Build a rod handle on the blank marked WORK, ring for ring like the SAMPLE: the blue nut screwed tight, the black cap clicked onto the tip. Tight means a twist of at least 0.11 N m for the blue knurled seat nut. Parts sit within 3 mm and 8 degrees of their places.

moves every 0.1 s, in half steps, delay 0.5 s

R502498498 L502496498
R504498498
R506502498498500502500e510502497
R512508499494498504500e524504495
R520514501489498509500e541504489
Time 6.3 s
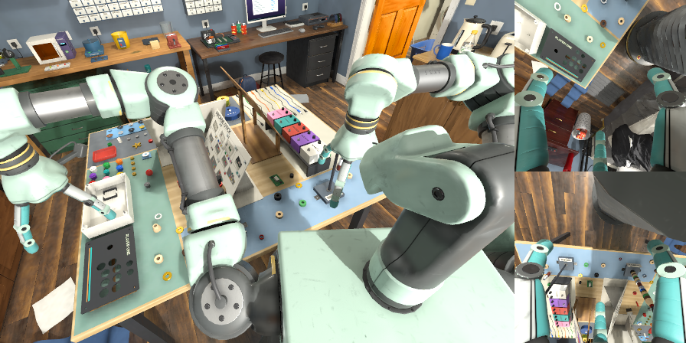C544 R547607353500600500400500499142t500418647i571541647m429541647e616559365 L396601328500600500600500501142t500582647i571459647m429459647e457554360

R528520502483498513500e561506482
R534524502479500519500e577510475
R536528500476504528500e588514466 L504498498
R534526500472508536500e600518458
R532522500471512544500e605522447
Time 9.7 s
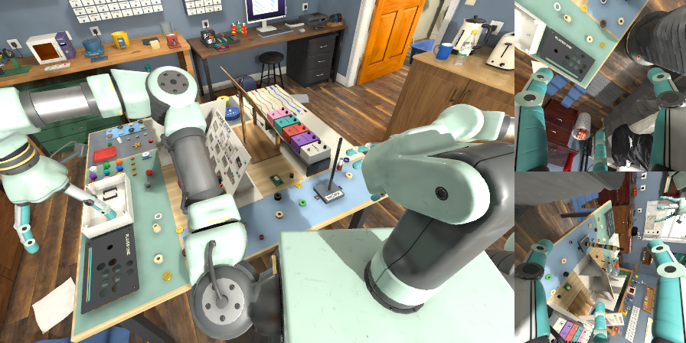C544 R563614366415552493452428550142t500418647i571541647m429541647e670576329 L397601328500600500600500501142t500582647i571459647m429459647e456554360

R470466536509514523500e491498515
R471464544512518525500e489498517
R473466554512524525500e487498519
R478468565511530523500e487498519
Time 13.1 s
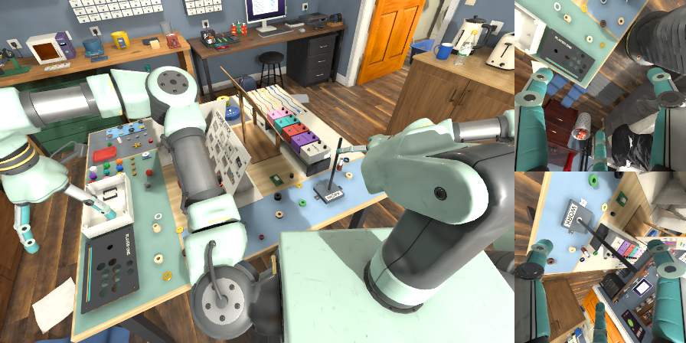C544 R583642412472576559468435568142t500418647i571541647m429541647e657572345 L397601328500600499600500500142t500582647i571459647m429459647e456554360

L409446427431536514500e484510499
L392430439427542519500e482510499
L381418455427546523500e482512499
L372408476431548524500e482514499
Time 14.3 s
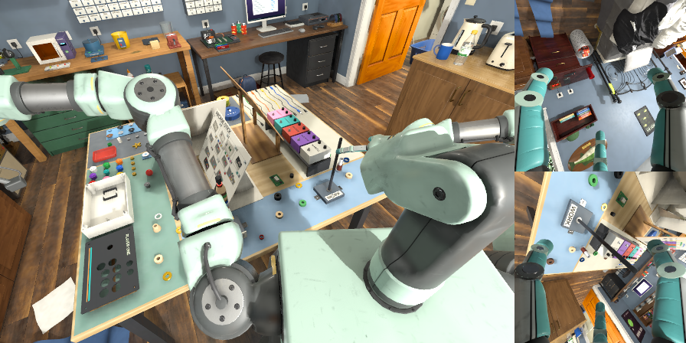C544 R583642412472576559468435568142t500418647i571541647m429541647e657572345 L355576305457555428585497447142t500582647i571459647m429459647e448556357

hold
hold
hold
hold
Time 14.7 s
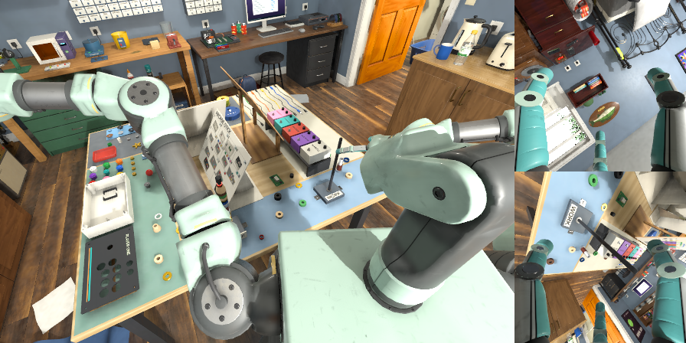C544 R583642412472576559468435568142t500418647i571541647m429541647e657572345 L339564312436532431571492430142t500582647i571459647m429459647e445557356

hold
L502496496
L504494494
hold
hold
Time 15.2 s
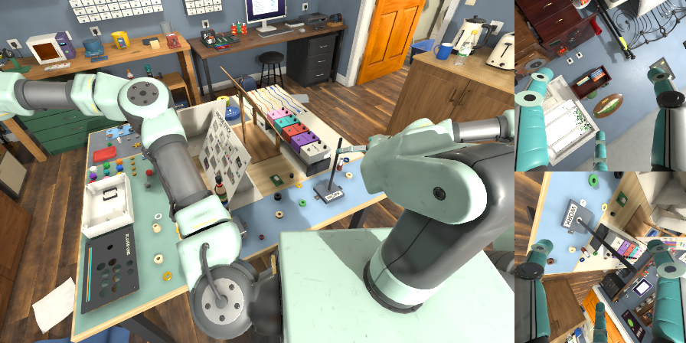C544 R583642412472576559468435568142t500418647i571541647m429541647e657572345 L336562315432529433568491427142t500582647i571459647m429459647e445557357

L504496496
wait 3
L500496498500502502500
L494494502498506502500
L489490509498510502500
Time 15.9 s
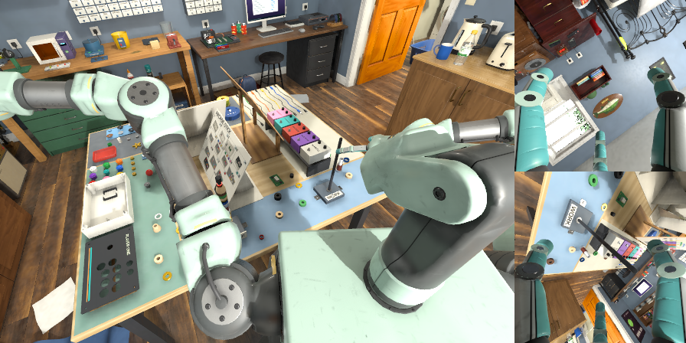C544 R583642412472576559468435568142t500418647i571541647m429541647e657572345 L337561314432529433568491427142t500582647i571459647m429459647e445557357

L481484515496516502500e500502502
L475476524496522504500e500502502
L468468530493528508500e500506504
L464460538491532513500e502504502
L463448542489536517500e502502502
L465436548487538521500e502502502
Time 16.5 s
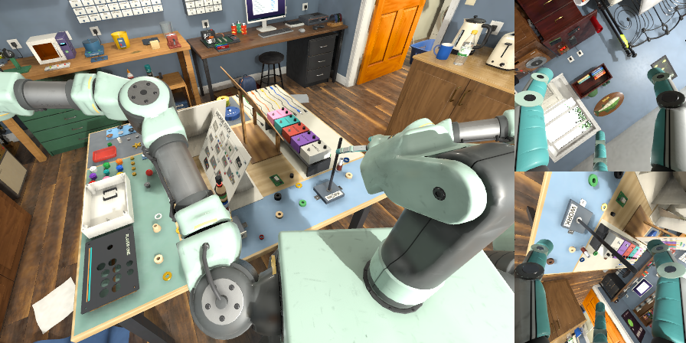C544 R583642412472576559468435568142t500418647i571541647m429541647e657572345 L335561315430528435566491425142t500582647i571459647m429459647e446557356

L467420552484540527500e502502502
L473408556480540533500e502502502
L481396553476538540500e502502502
L491388549475534546500e500500502
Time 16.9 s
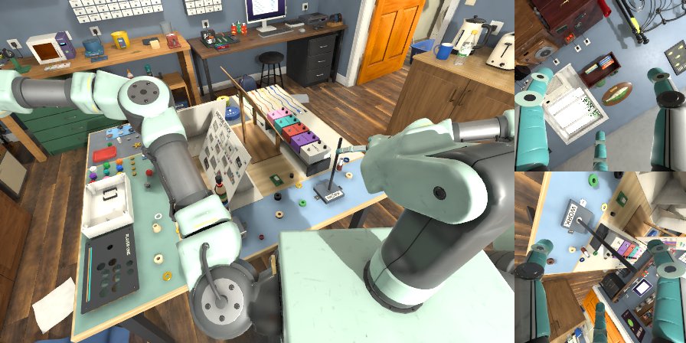C544 R583642412472576559468435568142t500418647i571541647m429541647e657572345 L330556321420523445554490417142t500582647i571459647m429459647e445557356

L500386540475528548500
L505396524479520547500e494496494
L506416506483510545500e489496491
L503440486488502539500e483496487
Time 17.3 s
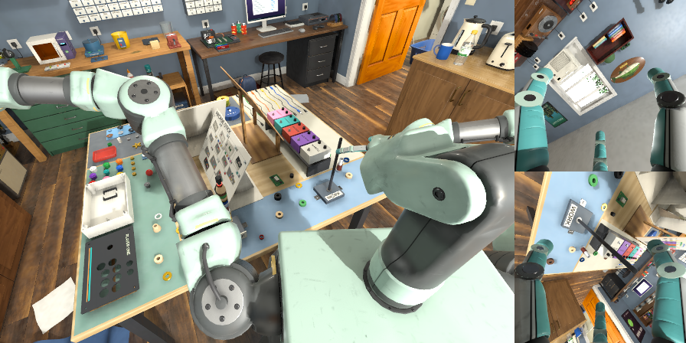C544 R583642412472576559468435568142t500418647i571541647m429541647e657572345 L322542332406503466533488406142t500582647i571459647m429459647e446556356

L500458468494492534500e481492483
L501474452498484528500e479492481
L504486440501476524500e479492481
L508498429505470518500e481492481
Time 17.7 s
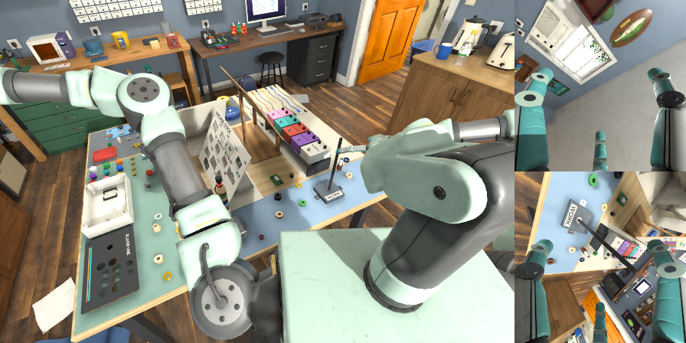C544 R583642412472576559468435568142t500418647i571541647m429541647e657572345 L322522340405473483522482404142t500582647i571459647m429459647e445554355

L511506421507464514500e481492481
L513514419508462507500e483490481
L515524419510460501500e485490483
L515530425510460497500e487492483
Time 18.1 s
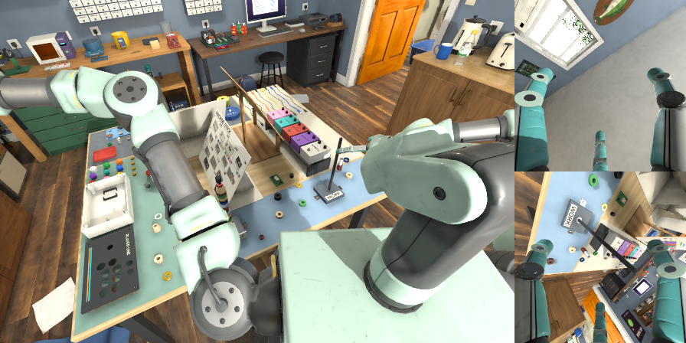C544 R583642412472576559468435568142t500418647i571541647m429541647e657572345 L322515336412456482528482406142t500582647i571459647m429459647e443552352

L518534431510462493500
L518534439509466491500
L517534447509470489500
L515528457509476489500
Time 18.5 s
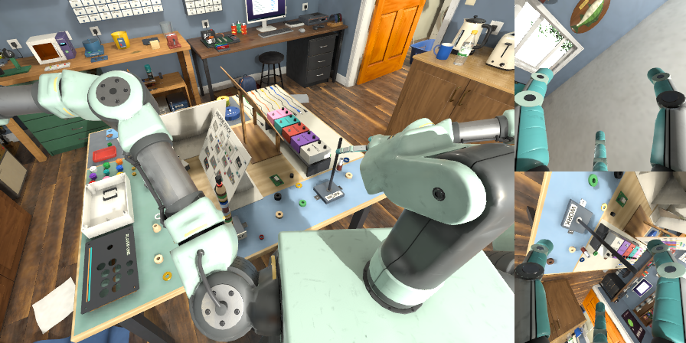C544 R583642412472576559468435568142t500418647i571541647m429541647e657572345 L323516323422449464547488413142t500582647i571459647m429459647e439550348

L512524467507482492500
L509514477506488494500
L507508486
L503502492502496498500
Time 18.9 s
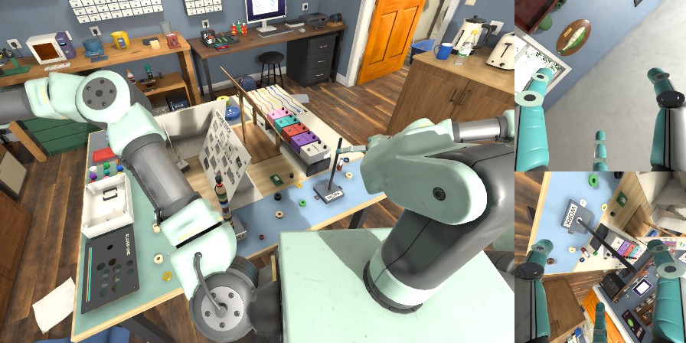C544 R582642412472576559468435568142t500418647i571541647m429541647e657572345 L326523310431455443567491426142t500582647i571459647m429459647e437549345

L504498496
hold
hold
hold
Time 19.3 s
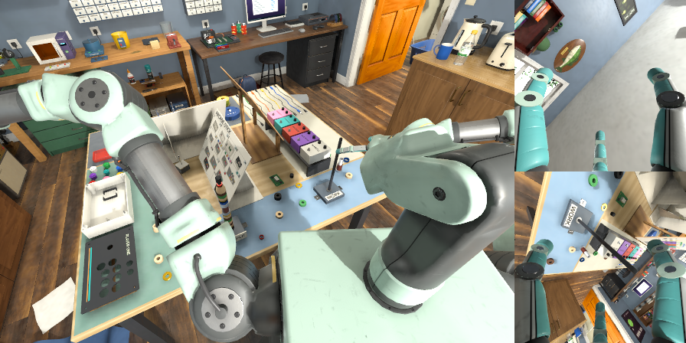C544 R583642412472576559468435568142t500418647i571541647m429541647e657572345 L328527305435460435574490433142t500582647i571459647m429459647e436548344

hold
L504492498496500500500
L504486498490498501500e496502498
L504476500482494503500e492500493
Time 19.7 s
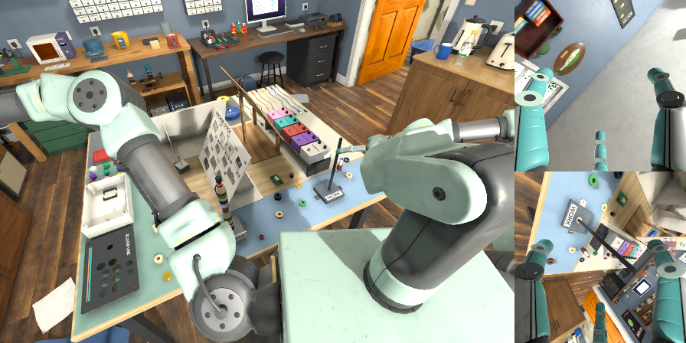C544 R583642412472576559468435568142t500418647i571541647m429541647e657572345 L328528304436462433575490434142t500582647i571459647m429459647e436548343

L504468502476492503500e487498487
L504456506468490506500e485498485
L505448514460490506500e481498483
L505440524452488509500e479498479
L508434538445488513500e476498475
L511430551439490518500e472500472
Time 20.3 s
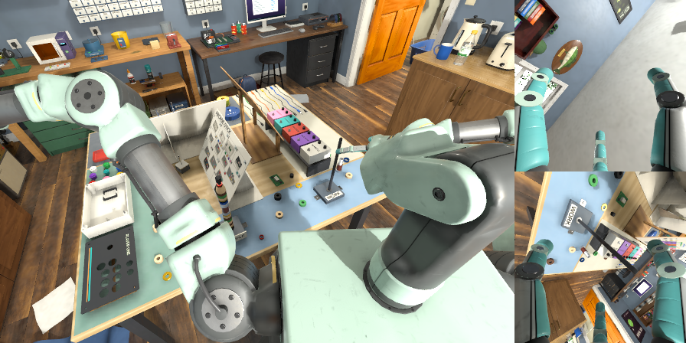C544 R583642412472576559468435568142t500418647i571541647m429541647e657572345 L328525305438457435576486437142t500582647i571459647m429459647e435548343

L514430567433492522500e470500468
L519434583429496526500e470502466
L528442598426498533500e468502464
L537456612424502537500e468504464
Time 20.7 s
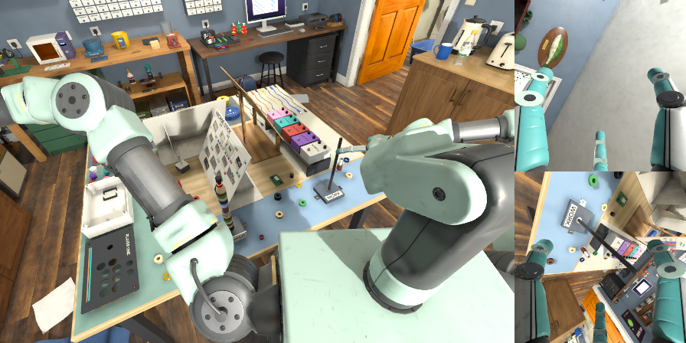C544 R583642412472576559468435568142t500418647i571541647m429541647e657572345 L329515309445437445582474448142t500582647i571459647m429459647e431546338

L550470621423506543500e468504462
L560488627423512545500e467504460
L572508626423516549500e467508460
L582530619425518553500e467512460
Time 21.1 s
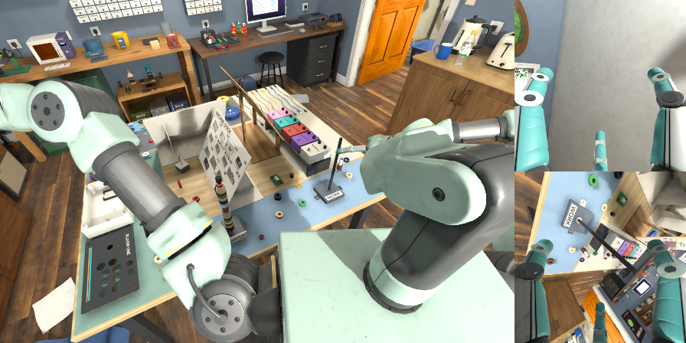C544 R582642412472576559468435568142t500418647i571541647m429541647e657572345 L331504321456416470587468462142t500582647i571459647m429459647e428546334

L589550609429520554500e468514462
L592568596431524556500e468516464
L593582578435526556500e470516464
L592592560439526554500e472514468
